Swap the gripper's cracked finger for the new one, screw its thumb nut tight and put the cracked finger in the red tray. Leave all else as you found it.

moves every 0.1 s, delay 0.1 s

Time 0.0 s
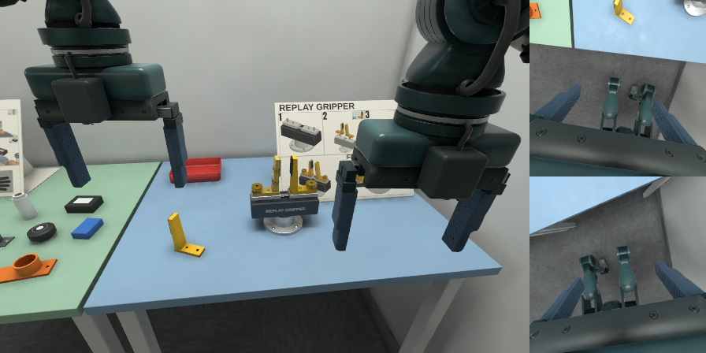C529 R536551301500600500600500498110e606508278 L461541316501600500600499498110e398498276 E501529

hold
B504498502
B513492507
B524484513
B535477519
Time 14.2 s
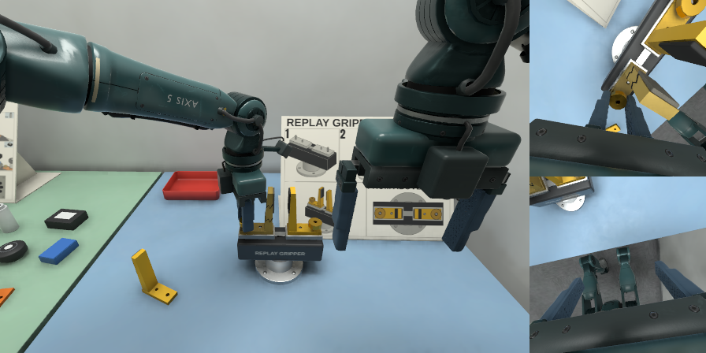C529 R536551301500600500600500498110e606508278 L492584347500600499531499405024e440504299 E501529

hold
L500499501501524500510
L501498501500548500509
L501499500500556501500
L500500500500556501500
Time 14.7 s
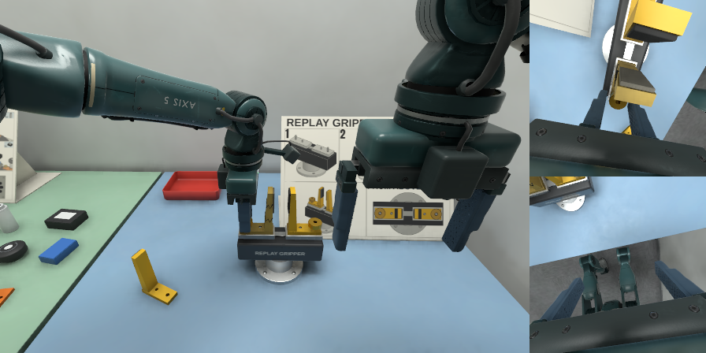C529 R536551301500600500600500498110e606508278 L493583347501600500486500401033e438506300 E501529

L500501499499556501500
L500501500499556501500
L500500500499556501500
L500500500499556500500e495508503
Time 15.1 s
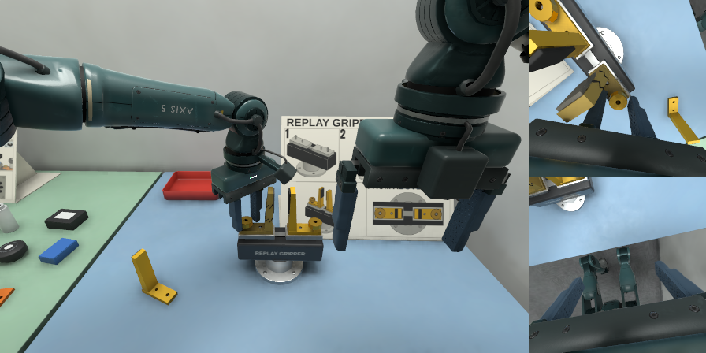C529 R536551301500600500600500498110e606508278 L493583347500600500417500445033e435511303 E501529

L500501499499556500500
L500501499500557501500
L500500500500556500500
L500500500499556500500
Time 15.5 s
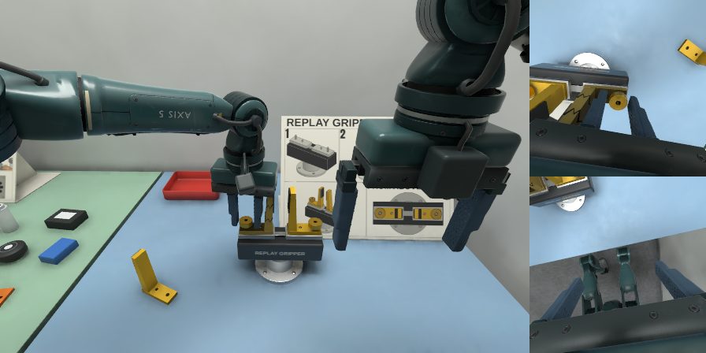C529 R536551301500600500600500498110e606508278 L493583347500600500407500536033e432516305 E501529

L500500500499556501500
L500501500499556501500e498507502
L500501500499556500500
L500500500499556500500
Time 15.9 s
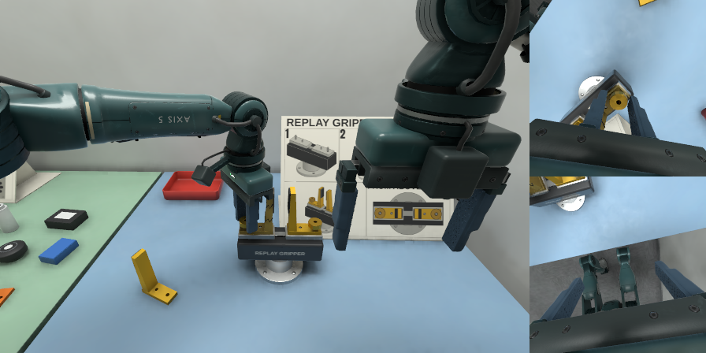C529 R536551301500600500600500498110e606508278 L492583347500600500455500589033e431519306 E501529

L500500500500557500500
L500500500500557500500
L500500499499556501500e499504501
L501501499499556501500
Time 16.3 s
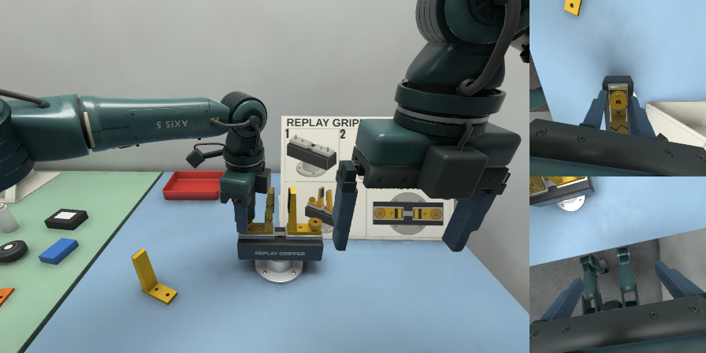C529 R536551301500600500600500498110e606508278 L492583347500600500537499593033e429523307 E501529

L501500500499556500500
L500500500499556500500
L500500500499556500500
L500500500499556501500
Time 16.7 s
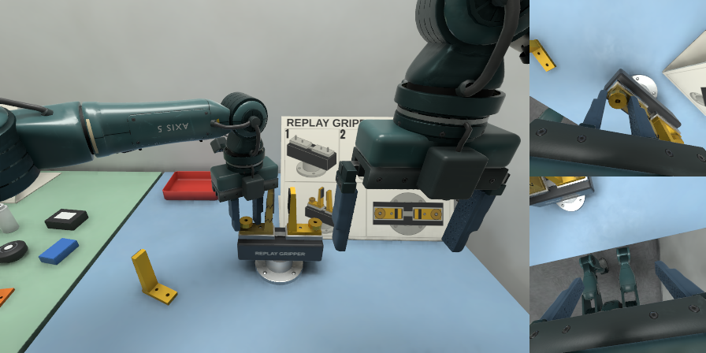C529 R536551301500600500600500498110e606508278 L493583347500600500594500534033e429526307 E501529

L500500500500556501500e500504501
L501501500500552500495
L500500500499532500500
L500500500499507500489
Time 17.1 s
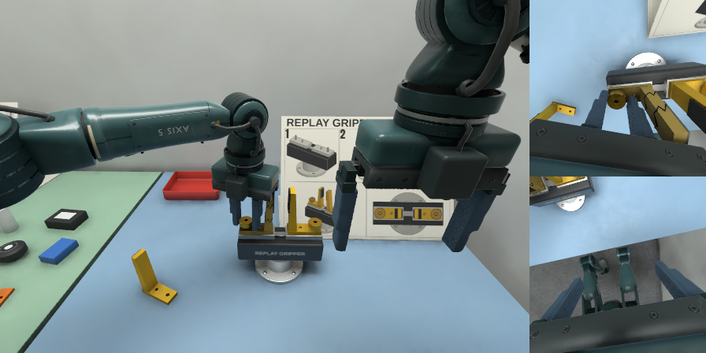C529 R536551301500600500600500498110e606508278 L492583347500600500590500456029e429529308 E501529

L501500500500478500500
L502500499501456500500e501493498
L502499499501446499500
L501499500501444499492
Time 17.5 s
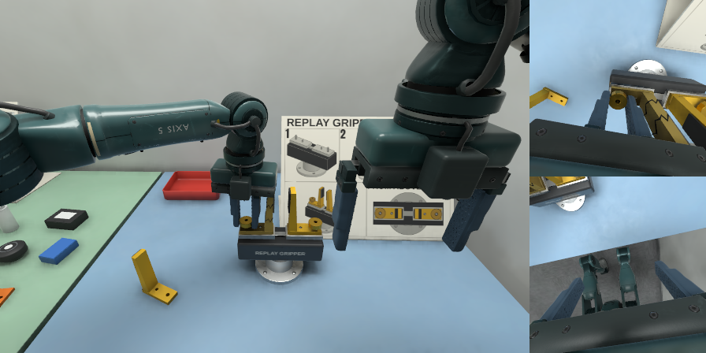C529 R536551301500600500600500498110e606508278 L492583347500600500600500497025e429527308 E501529

L501499500501443499500
L501499500501443500504
L500499500501444500500e502491498
L500499500501444500500
